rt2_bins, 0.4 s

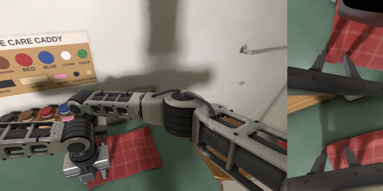R 465 114 794, 0 2 -100, 9 -100 -2, 46. L 343 102 795, 0 2 -100, 9 -100 -2, 46. Base. Head -10 37. Camera 124 -16 1265, 79 -14 -60, -17 -99 0

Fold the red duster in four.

0 128 131 128 128 128 128 160 128 131 128 128 128 127 162 128 128 128 128 128
